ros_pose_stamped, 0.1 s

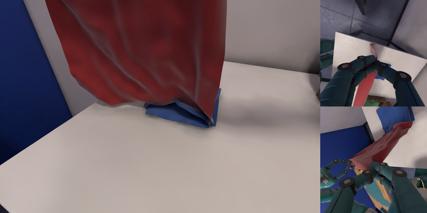R 357 56 275, 1 71 -71, -34 -66 -67, 0, tips 0 3 142, 12 0 146, -12 3 148. L 359 305 242, 10 -5 -99, 96 25 9, 0, tips 0 6 145, 12 -4 146, -12 -3 147. Base. Head 26 35. Camera 187 38 192, 73 36 -58, 44 -90 0
right_pose: {position: {x: 0.3570, y: 0.0560, z: 0.2749}, orientation: {x: -0.910, y: 0.163, z: 0.062, w: 0.377}}
right_gripper: {position: 0.0000}
right_thumb: {thumb_x: 0.0000, thumb_y: 0.0029, thumb_z: 0.1420}
right_index: {index_x: 0.0115, index_y: 0.0000, index_z: 0.1458}
right_middle: {middle_x: -0.0115, middle_y: 0.0031, middle_z: 0.1478}
left_pose: {position: {x: 0.3591, y: 0.3052, z: 0.2421}, orientation: {x: 0.611, y: 0.789, z: 0.011, w: 0.056}}
left_gripper: {position: 0.0000}
left_thumb: {thumb_x: 0.0000, thumb_y: 0.0056, thumb_z: 0.1455}
left_index: {index_x: 0.0115, index_y: -0.0044, index_z: 0.1463}
left_middle: {middle_x: -0.0115, middle_y: -0.0033, middle_z: 0.1473}
base: {forward: 0.0000, left: 0.0000, turn_left: 0.000}
head: {pan: 0.451, tilt: 0.618}

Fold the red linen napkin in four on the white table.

right_pose: {position: {x: 0.3540, y: 0.0554, z: 0.2752}, orientation: {x: -0.910, y: 0.162, z: 0.063, w: 0.376}}
right_thumb: {thumb_x: 0.0000, thumb_y: 0.0192, thumb_z: 0.1317}
right_index: {index_x: 0.0115, index_y: -0.0163, index_z: 0.1363}
right_middle: {middle_x: -0.0115, middle_y: -0.0174, middle_z: 0.1361}
left_pose: {position: {x: 0.3567, y: 0.3053, z: 0.2421}, orientation: {x: 0.611, y: 0.789, z: 0.010, w: 0.055}}
left_thumb: {thumb_x: 0.0000, thumb_y: -0.0181, thumb_z: 0.1310}
left_index: {index_x: 0.0115, index_y: 0.0136, index_z: 0.1365}
left_middle: {middle_x: -0.0115, middle_y: 0.0167, middle_z: 0.1364}
base: {forward: -0.0001, left: 0.0000, turn_left: 0.000}
